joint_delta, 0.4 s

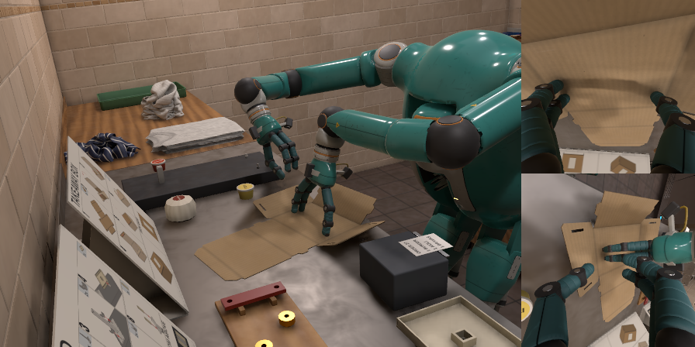R joints 76 64 -46 96 112 -77 -55, 493 -128 100, -10 60 -79, -13 78 61, 40, tips 0 -29 146, 12 28 146, -12 28 146. L joints 95 37 -73 102 65 -85 -6, 499 3 18, 29 -3 -96, 4 100 -2, 120, tips 0 70 144, 12 -70 145, -12 -65 147. Torso joints 440. Base. Camera 1003 915 542, -36 -86 -36, -90 42 -10

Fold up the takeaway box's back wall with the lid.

R657313418169413412414501t500500500i500500500m500500500 L487498489494492514490485t500495502i500506502m500500500 B500500500
